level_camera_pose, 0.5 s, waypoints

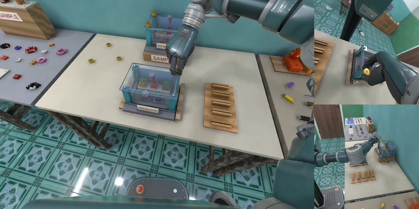R 82 336 372, -1 100 -1, -58 -1 -81, 14, tips 14 31 124, 24 56 125, 7 64 125, -10 43 56, -22 42 51. Base. Head 2 57. Camera 455, 0 84 55, 100 0 0
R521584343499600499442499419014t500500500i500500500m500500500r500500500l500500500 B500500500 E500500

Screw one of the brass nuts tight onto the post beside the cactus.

R520585343499600500440499420019t500497500i500502500m500503500 E499500
